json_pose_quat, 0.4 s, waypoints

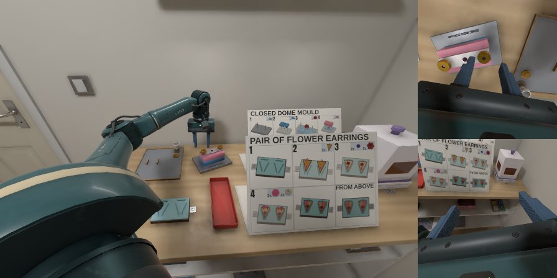R 299 -342 1127, 77 54 -34, 63 -67 38, 110. L 482 482 914, -2 -3 -100, -68 73 0, 45. Base. Head 44 31. Camera 94 62 1286, 62 60 -51, 70 -72 0
{"right": {"position": [0.299, -0.342, 1.127], "rotation": [0.055, -0.713, -0.401, -0.573], "gripper": 0.110}, "left": {"position": [0.482, 0.482, 0.914], "rotation": [0.016, 0.367, -0.930, 0.008], "gripper": 0.045}, "base": [0.000, 0.000, 0.000], "head": [0.769, 0.540]}

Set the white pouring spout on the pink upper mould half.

{"right": {"position": [0.299, -0.342, 1.128]}, "left": {"position": [0.460, 0.530, 0.917], "rotation": [0.079, 0.695, -0.710, 0.081], "gripper": 0.047}, "head": [0.766, 0.540]}
